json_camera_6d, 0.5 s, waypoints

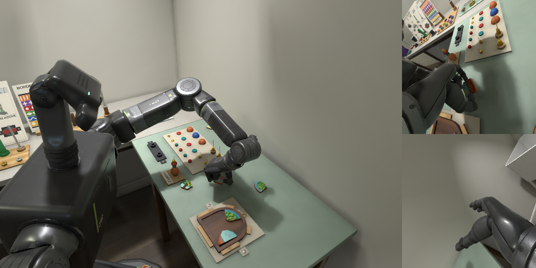R 122 277 334, 51 -56 65, 86 28 -43, 96, tips 15 -12 123, 21 106 124, 4 106 125, -13 107 122, -28 104 102. L 66 175 885, 6 83 56, 84 27 -48, 22, tips 17 -21 106, 17 -72 107, 6 -45 63, -10 -42 56, -22 -42 51. Base. Camera 678, -2 -83 -56
{"right": {"position": [0.122, 0.277, 0.334], "rotation": [-0.064, -0.779, -0.624, 0.857, 0.278, -0.434], "gripper": 0.096, "thumb": [0.015, -0.012, 0.123], "index": [0.021, 0.106, 0.124], "middle": [0.004, 0.106, 0.125], "ring": [-0.013, 0.107, 0.122], "little": [-0.028, 0.104, 0.102]}, "left": {"position": [0.066, 0.175, 0.885], "rotation": [0.544, -0.497, 0.675, 0.837, 0.267, -0.478], "gripper": 0.022, "thumb": [0.017, -0.021, 0.106], "index": [0.017, -0.072, 0.107], "middle": [0.006, -0.045, 0.063], "ring": [-0.010, -0.042, 0.056], "little": [-0.022, -0.042, 0.051]}, "base": [0.000, 0.000, 0.000]}

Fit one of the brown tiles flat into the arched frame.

{"right": {"position": [0.122, 0.277, 0.334], "rotation": [-0.064, -0.780, -0.623, 0.857, 0.277, -0.435], "gripper": 0.096, "thumb": [0.015, -0.012, 0.123], "index": [0.021, 0.106, 0.124], "middle": [0.004, 0.106, 0.125], "ring": [-0.013, 0.107, 0.122], "little": [-0.028, 0.104, 0.102]}, "left": {"position": [0.077, 0.178, 0.834], "rotation": [-0.024, -0.556, 0.831, 0.845, -0.455, -0.280], "gripper": 0.007, "thumb": [0.017, -0.025, 0.105], "index": [0.018, -0.067, 0.106], "middle": [0.006, -0.045, 0.063], "ring": [-0.011, -0.042, 0.056], "little": [-0.022, -0.042, 0.050]}, "base": [0.000, 0.000, 0.000]}
